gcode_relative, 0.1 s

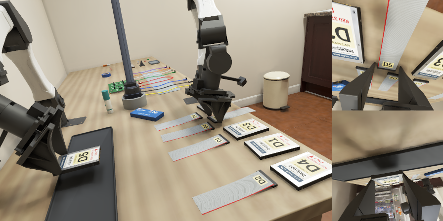R 430 -160 838, -7 65 -76, -99 -12 -1, 69. L 261 262 793, 7 -29 -95, 97 23 0, 60. Camera 876 78 1104, -92 5 -39, 11 98 -15

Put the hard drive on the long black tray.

T1 G91 G1 X1.4 Y0.2 Z-0.5 A0.1 B-0.4 C0.0 S59.0
T2 G91 G1 X-1.9 Y0.3 Z2.9 A0.1 B0.6 C0.0 S59.5
